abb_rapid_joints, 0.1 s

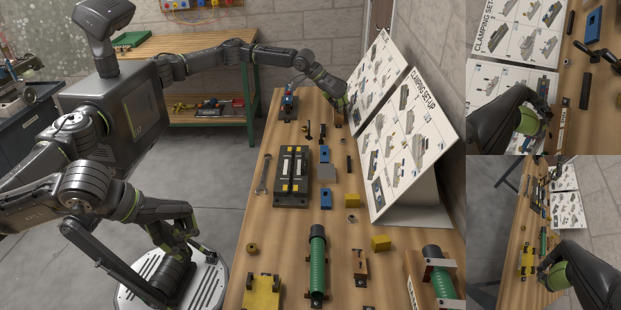R joints 81 86 -60 95 110 -74 -65, 453 -450 201, 35 -20 -91, 40 91 -4, 0, tips 14 37 123, 19 48 125, 6 44 68, -10 41 60, -22 40 55. L joints 85 58 -88 71 76 -45 -21, 641 439 68, 21 37 -90, -86 50 1, 7, tips 15 -36 124, 24 -57 125, 7 -58 125, -10 -40 60, -21 -40 54. Torso joints 383. Base. Camera 748 -837 703, -34 77 -54, 94 33 -12
T_ROB_R: MoveAbsJ [81.0,86.1,-59.8,94.9,109.8,-74.4,-64.8], vmax, fine, tool0;
T_ROB_R: g_MoveTo 0.0;
T_ROB_R: Set_thumb [13.9,37.5,123.0];
T_ROB_R: Set_index [18.8,48.4,124.8];
T_ROB_R: Set_middle [6.1,43.8,68.1];
T_ROB_R: Set_ring [-9.8,41.4,60.3];
T_ROB_R: Set_little [-21.8,39.6,54.8];
T_ROB_L: MoveAbsJ [85.2,57.9,-87.7,70.9,75.9,-45.2,-20.6], vmax, fine, tool0;
T_ROB_L: g_MoveTo 7.4;
T_ROB_L: Set_thumb [15.0,-35.6,124.2];
T_ROB_L: Set_index [23.8,-57.4,125.4];
T_ROB_L: Set_middle [6.7,-58.4,125.0];
T_ROB_L: Set_ring [-9.8,-40.2,59.5];
T_ROB_L: Set_little [-21.2,-39.8,53.8];
Set_torso [382.6];
Set_base [0.0,0.0,0.0];

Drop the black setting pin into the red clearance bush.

T_ROB_R: MoveAbsJ [81.0,86.1,-59.8,95.0,109.8,-74.4,-64.8], vmax, fine, tool0;
T_ROB_R: Set_thumb [14.1,39.6,122.4];
T_ROB_R: Set_index [18.3,50.2,124.7];
T_ROB_R: Set_middle [6.1,43.8,68.0];
T_ROB_R: Set_ring [-10.0,41.6,60.5];
T_ROB_R: Set_little [-21.0,40.1,55.5];
T_ROB_L: MoveAbsJ [87.7,58.3,-86.4,71.6,76.5,-48.8,-21.4], vmax, fine, tool0;
T_ROB_L: g_MoveTo 0.0;
T_ROB_L: Set_thumb [16.6,-49.4,119.6];
T_ROB_L: Set_index [22.5,-51.2,123.2];
T_ROB_L: Set_middle [6.3,-52.4,122.3];
T_ROB_L: Set_ring [-9.8,-41.2,57.4];
T_ROB_L: Set_little [-21.2,-40.6,52.4];
Set_base [0.1,0.1,0.0];
